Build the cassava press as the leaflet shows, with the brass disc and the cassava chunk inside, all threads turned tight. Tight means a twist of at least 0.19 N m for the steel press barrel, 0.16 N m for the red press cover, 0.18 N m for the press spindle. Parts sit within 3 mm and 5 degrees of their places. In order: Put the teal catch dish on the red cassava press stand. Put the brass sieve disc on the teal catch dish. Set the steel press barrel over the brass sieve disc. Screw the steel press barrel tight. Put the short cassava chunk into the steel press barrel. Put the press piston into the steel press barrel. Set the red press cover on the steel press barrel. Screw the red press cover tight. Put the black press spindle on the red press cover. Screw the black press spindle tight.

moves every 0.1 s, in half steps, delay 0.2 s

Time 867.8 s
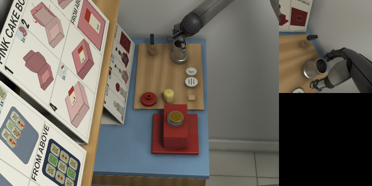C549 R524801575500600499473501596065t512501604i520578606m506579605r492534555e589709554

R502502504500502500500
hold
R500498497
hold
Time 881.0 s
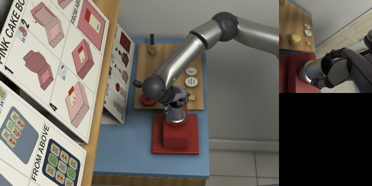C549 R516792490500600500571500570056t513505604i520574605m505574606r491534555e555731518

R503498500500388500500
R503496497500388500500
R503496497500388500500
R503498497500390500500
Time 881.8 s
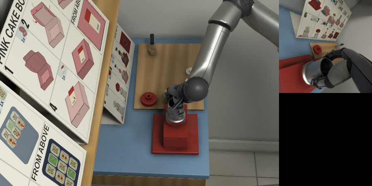C549 R516791490500600500449500586056t513505604i520574605m505574606r491534555e565717529

R503500500500388500500
R503500500500390500500
R503500500500390500500
R501498498499388502500
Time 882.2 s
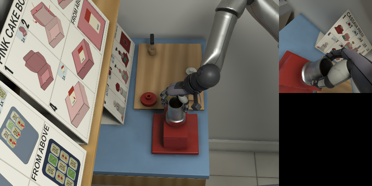C549 R516791490500600500407500536056t513505604i520574605m505574606r491534555e570718544

R501498498499388502500
R500498500499390502500
R498498499499396502500e507562548
R497496497499424502500
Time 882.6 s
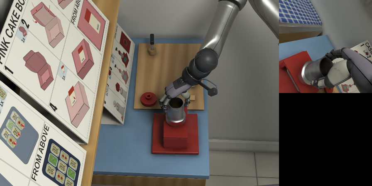C549 R517791490500600500404500471056t513505604i520574605m505574606r491534555e577724558

R498498499
hold
hold
hold
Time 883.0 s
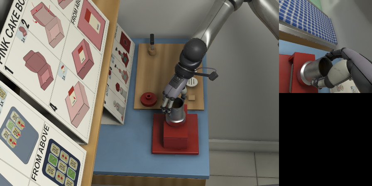C549 R516791490500600499429500430056t513505604i520574605m505574606r491534555e577732565

Rt499504500i500497500m500497500
R501500498500504500500t499512500i500489500m500488500
R501500498500510500500t500512500i500488500
R503498497500520500500t500502500i500501500m500500499
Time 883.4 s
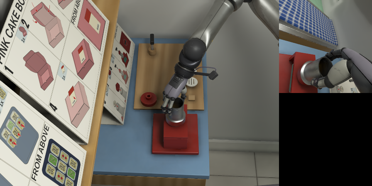C549 R516791490500600499430500429055t513506604i520573605m505573606r491534555e577733565

R501500496501540498500t501509500i499500500m500500499r500500499
R501500498501560498500t502518498i499496499m500496498r500500497
R500500497502586501500t503522497i499491499m500492498
R500500497502606501500m500492498e480452445
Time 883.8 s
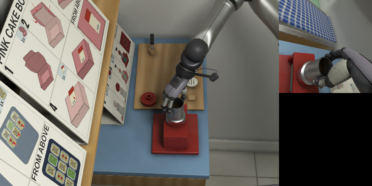C549 R517791490500600499422500437048t512508605i520569606m505569605r491534555e578731564

R498498496502620501500t503523496i499488499m500489498r500500498
R498498496502626501500r500500498
R498498496500630503500r500500498
R498498496502630501500t504523495r500500498
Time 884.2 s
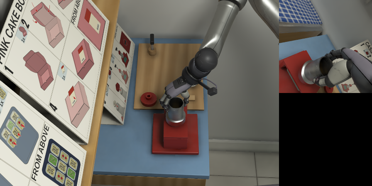C549 R517792491501600500401501488045t511511605i520568605m505568605r491534552e575723556

R498498496502630501500
R498498496502630501500r500501498
R498498496502630501500
R498498496502630501500
